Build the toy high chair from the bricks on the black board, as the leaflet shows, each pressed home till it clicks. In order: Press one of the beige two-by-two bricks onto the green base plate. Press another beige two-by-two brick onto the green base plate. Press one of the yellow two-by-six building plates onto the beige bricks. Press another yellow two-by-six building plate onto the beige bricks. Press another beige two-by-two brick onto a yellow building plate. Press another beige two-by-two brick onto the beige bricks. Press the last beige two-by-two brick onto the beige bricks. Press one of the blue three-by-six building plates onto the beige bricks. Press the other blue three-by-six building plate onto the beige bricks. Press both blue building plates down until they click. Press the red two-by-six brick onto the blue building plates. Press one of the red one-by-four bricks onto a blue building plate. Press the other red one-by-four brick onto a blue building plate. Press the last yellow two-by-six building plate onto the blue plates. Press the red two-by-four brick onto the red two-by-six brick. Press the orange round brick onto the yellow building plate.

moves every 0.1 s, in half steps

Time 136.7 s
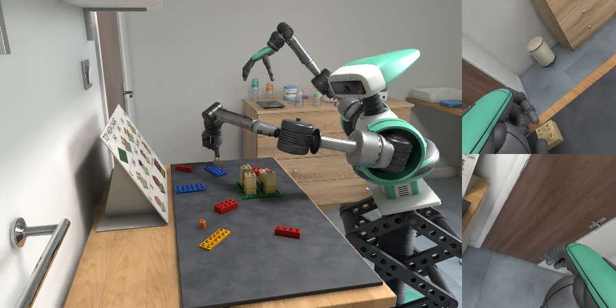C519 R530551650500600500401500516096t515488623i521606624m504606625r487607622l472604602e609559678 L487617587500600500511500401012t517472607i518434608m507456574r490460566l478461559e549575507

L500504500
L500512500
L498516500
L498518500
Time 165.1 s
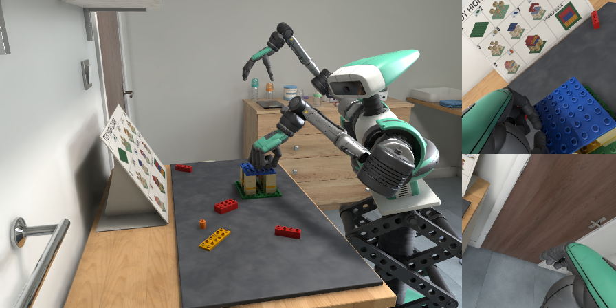C519 R530551650500600500401500516096t515488623i521606624m504606625r487607622l472604602e609559678 L528604513500600500598500517000t518463607i519444608m506456574r490460566l478461560e590577443

L511516504500500498500
L502524502
L500530500
L502538500i499499501
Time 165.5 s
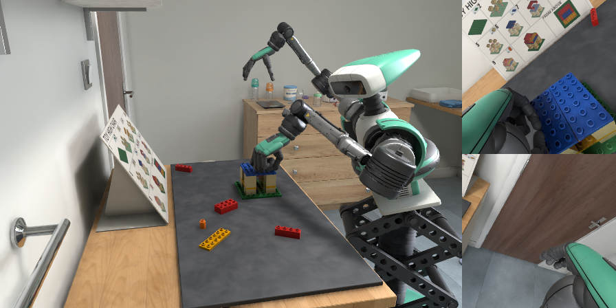C519 R531550650500600500401500516096t515488623i521606624m504606625r487607622l472604602e609559678 L528606513499600500598501518000t517462605i519445606m506456574r490460566l478461560e590577443

L502544502
L500546500t501499501i500501502
L500542500t501496499i500504500m500500497r500500497l501500498
L500522500t502493498i501508499
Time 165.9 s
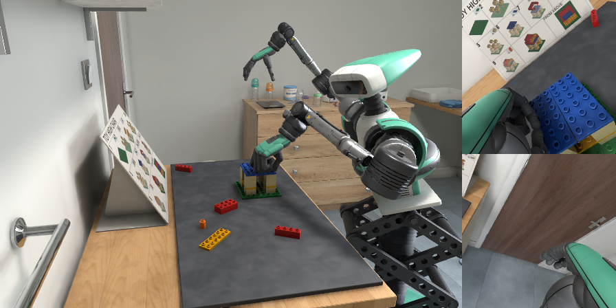C519 R531551650500600500401500516096t515488623i521606624m504606625r487607622l472604602e609559678 L528607514497600501598503518000t517459602i519445603m506456573r490460565l478461559e591578442

L502500500t501493498m500500497r500500497l501500497
L504486501m500500497r500500497
L503478505t501494498m500500497r500500497l501500498
L497478527t500504503i499496503m500501503r500500502l500500502e477470517
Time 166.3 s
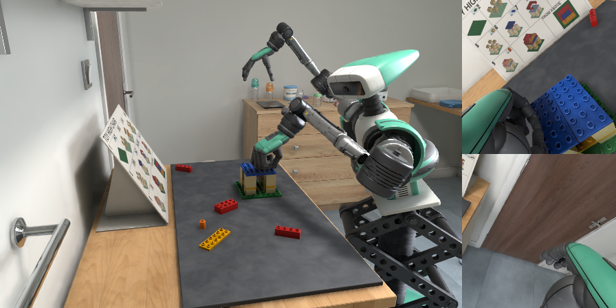C519 R530551650500600500401500516096t515488623i521606624m504606625r487607622l472604602e608559678 L528604514500600500598500518000t518459604i519448605m506456569r490460561l479460556e589577443

L492486551r500500502l500500502
L489498566r500500502
L489508564m500499502r500500502l500500502
L492512540
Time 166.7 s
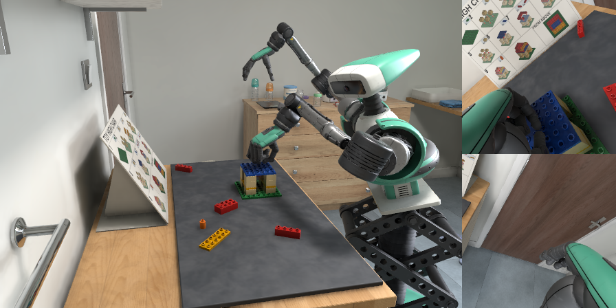C519 R530551650500600500401500516096t515488623i521606624m504606625r487607622l472604602e609559678 L526604527501600500598499517000t518462607i519444608m507457574r490460565l479461559e580570450

L497516515r500500502
L500522500
L502528498
L502534498
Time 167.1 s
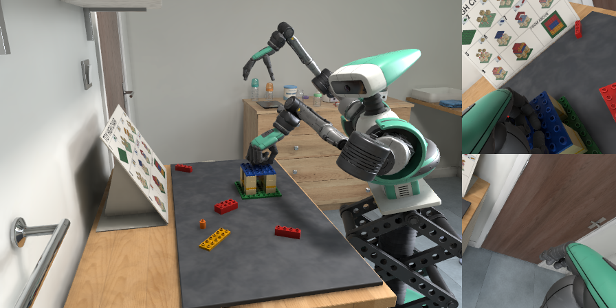C519 R531550650500600500401500516096t515488623i521606624m504606625r487607622l472604602e609558678 L526606527499600500598501518000t517462605i519443607m507457574r490460566l479461559e578571451

L502540500t500501501
L500542500t501498500i501504500m500500499r500499499l500500499
L500538500t501493498i501508498m500500497r500500497l500500497
L502520500t502491498i502510497
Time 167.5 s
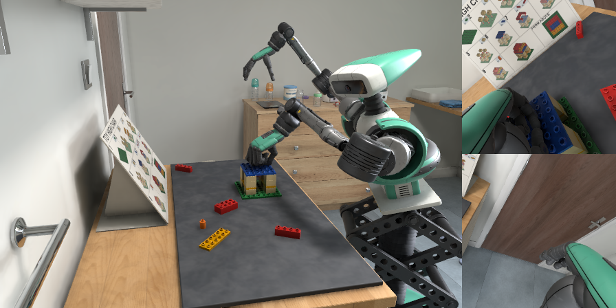C519 R531551650500600500401500516096t515488623i521606624m504606625r487607622l472604602e609559678 L525607527498600501598502518000t518459602i519445604m507456573r490460565l479461558e578571451

L504500501m500500497r500500497l501500497
L504488501m500500497r500500497l501499498
L505480503m500500497r500500497l501499498e501486504
L502482502t499505502i498496503m500500504r500500502l500500502
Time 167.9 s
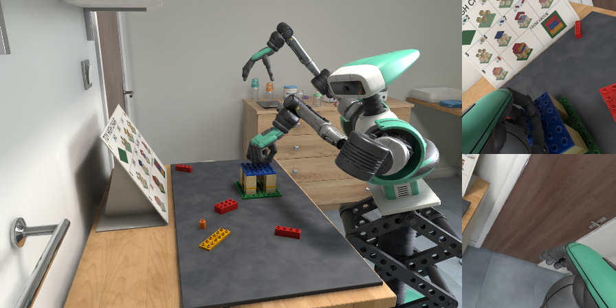C519 R530551650500600500401500516096t515488623i521606624m504606625r487607622l472604602e609559678 L526605527500600500598500518000t519458604i521447605m507456569r490460561l479460555e578570451

L502490500i498496503l500501502
Lt499504502r500501503
Lr500500502l500500502
Li499500500l500500502
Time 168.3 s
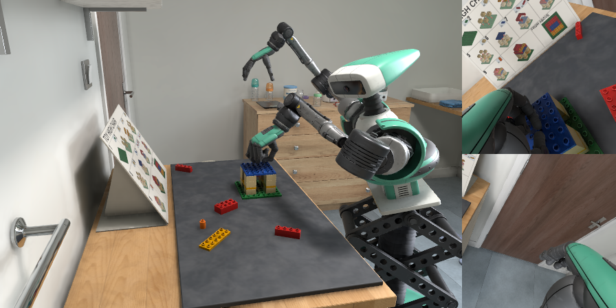C519 R530551650500600500401500516096t515488623i521606624m504606625r487607622l472604602e609559678 L526604527500600500598500517000t517462606i519444608m507456574r491460565l479461558e579569452

Lr500499501
Lr500500501l500500501
L500500498
hold
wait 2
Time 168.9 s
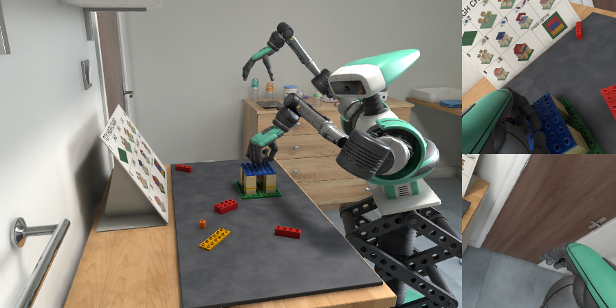C519 R530551650500600500401500516096t515488623i521606624m504606625r487607622l472604602e609559678 L526604527500600500598500517000t517463606i518444608m507456574r491460566l479461559e579569451

L498488511500518500500t500506500i499494500
L499480523500538500500t500509500i499491499
L498482531500556502500i499492500
L499492533500564502500
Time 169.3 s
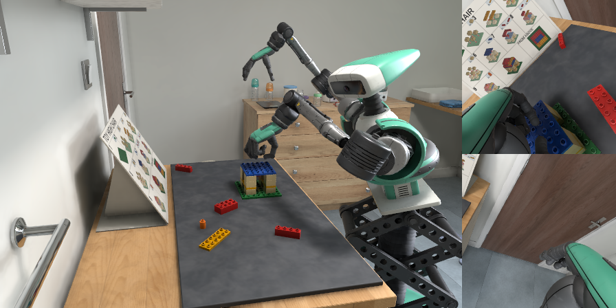C519 R530551650500600500401500516096t515488623i521606624m504606625r487607622l472604602e609559678 L525601531500600500600500495009t517470606i518436607m507456574r491460566l479461559e579570451

L497498533502566500500t500502500
L497502535502566500500e503510495
L498502537502566500500e498504500
L498504537500568502500e494506501
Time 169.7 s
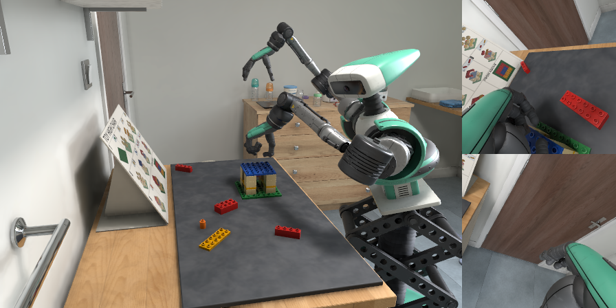C519 R530551650500600500401500516096t515488623i521606624m504606625r487607622l472604602e609559678 L525601538501600500587499450011t517472606i517435608m507456574r491460566l479461559e580572450

L498508537502568502500e486508509
L497510535502566500500
L497512535502566500500
L497514535500568502500
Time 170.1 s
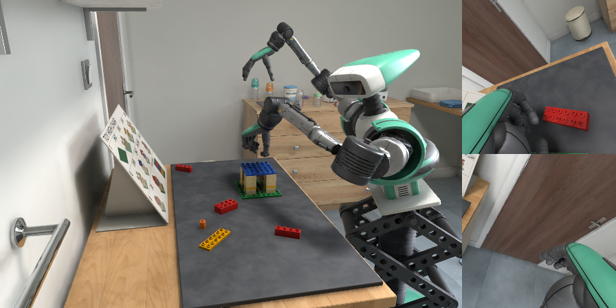C519 R530551650500600500401500516096t515488623i521606624m504606625r487607622l472604602e609559678 L524603546501600500554499416011t517472606i517435608m507456574r491460566l479461559e575574453

L497518535500568502500
L497522535500566500500
L497536535500564500500e459510539
L499546533500560500500
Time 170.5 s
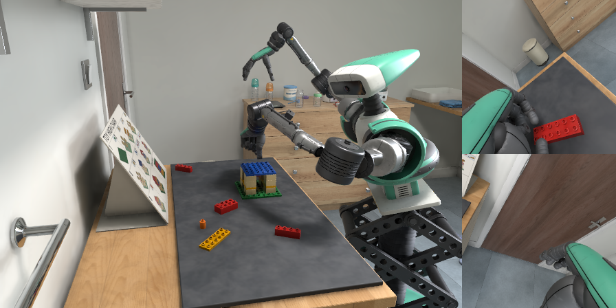C519 R530551650500600500401500516096t515488623i521606624m504606625r487607622l472604602e609559678 L524607552501600500515499401011t517472606i517435608m507456574r491460566l479461559e567576460

L499550523500542502500
L500544510502522502500
L500528500
hold
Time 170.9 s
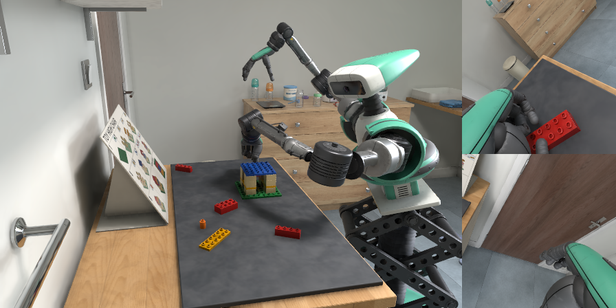C519 R530551650500600500401500516096t515488623i521606624m504606625r487607622l472604602e609559678 L524617556500600500489500401011t517472606i517435608m507456574r491460566l479461559e563580463

hold
hold
L498508502
L496516503
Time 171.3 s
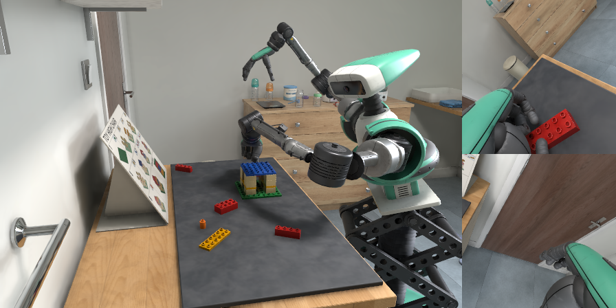C519 R530551650500600500401500516096t515488623i521606624m504606625r487607622l472604602e609559678 L523618556500600500490500401011t517472606i517435608m507456574r491460566l479461559e563580463

L498520502
L500516502
L502512500
L500508500
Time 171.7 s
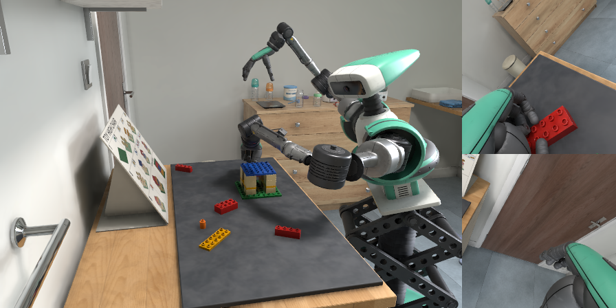C519 R530551650500600500401500516096t515488623i521606624m504606625r487607622l472604602e609559678 L523621556500600500490500401011t517472606i517435608m507456574r491460566l479461559e563581463

hold
L500502500
Li500499500
hold
Lt500497500i500502500
Lt500495500i500504501
hold
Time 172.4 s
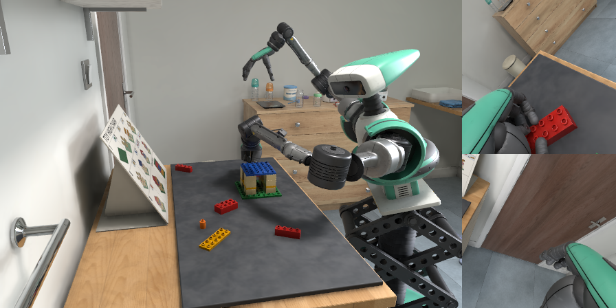C519 R530551650500600500401500516096t515488623i521606624m504606625r487607622l472604602e609559678 L523621557500600500490500401008t517470606i518436607m507456574r491460566l479461559e563582463

Lt500498500i500499500
Lt501497498i501503498m500500499
Lt501493496i501508496m500500497r500500497l500500497
L500498500t501490495i502511495
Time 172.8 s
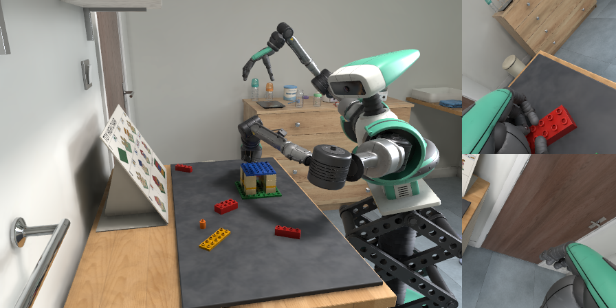C519 R530551650500600500401500516096t515488623i521606624m504606625r487607622l472604602e609559678 L523621557500600500490500401007t517469606i518437607m507456572r491460564l479461558e563582463

L500488500m500500497r500500497l501500497
L500474500i502509496m500500497r500500497l501499498
L500454498500496500500t501494497i501506498m500500497l501499498
L498436492498488500500t501495498i501505498m500500497r500500497l500500498e506470499
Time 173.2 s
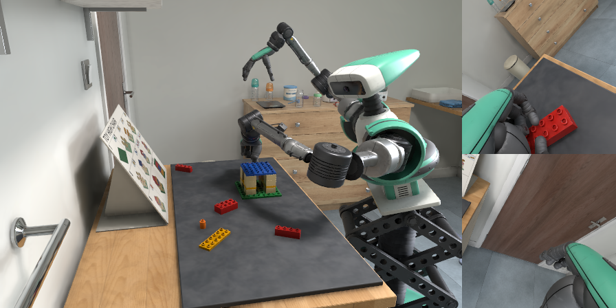C519 R530551650500600500401500516096t515488623i521606624m504606625r487607622l472604602e609559678 L523617556500600500490500400007t517469606i518437607m507456569r491460561l479460555e563580464

L496422480500468500500m500500497r500500497l500500498e521462483
L493420467500450498500m500500497l500500498
L491436457500438498500m500500497r499499498l500499498
L491456455500434500500t501494497i501506497
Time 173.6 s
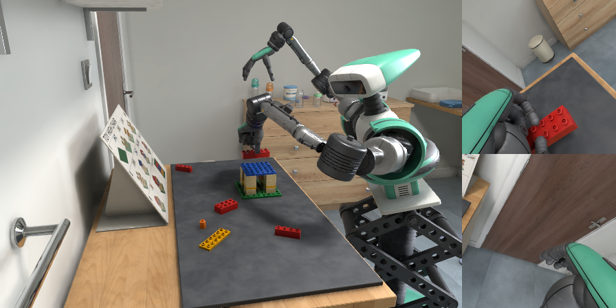C519 R531551650500600500401500516096t515488623i521606624m504606625r487607622l472604602e609559678 L521601549500600500527500404007t517469606i518437608m507456564r490460558l479459552e569574459

L489472457500432500500t501493497i501507497m500499498l500499499
L489478457500434500500t501491496i501509496r500499499l500499499
L491484459500434500500t501490495e532488477
L491488457500434500500t502489495i502511495r500498499e529486482
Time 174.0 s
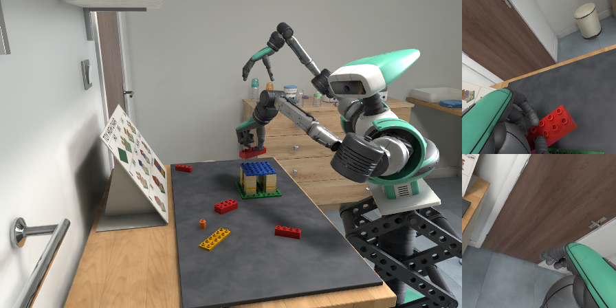C519 R530551650500600500401500516096t515488623i521606624m504606625r487607622l472604602e609559678 L519597541500600500568500427007t517469606i518437608m507455563r490459557l478458551e576572453

L491492457500432498500
L491494457500432498500t501488494i502512494
L491496459498432500500r500499499
L491500459498434500500
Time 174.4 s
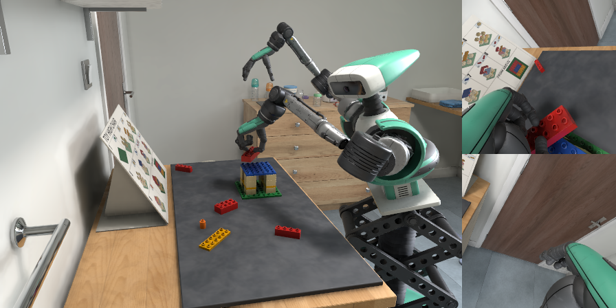C519 R530551650500600500401500516096t515488623i521606624m504606625r487607622l472604602e609559678 L517596533500600500592500461007t517469607i518438608m507455563r490457556l478458551e579570451

L489502459500434500500
L489506457500434500500
L490512461498440498500e495486507
L493514469498450498500
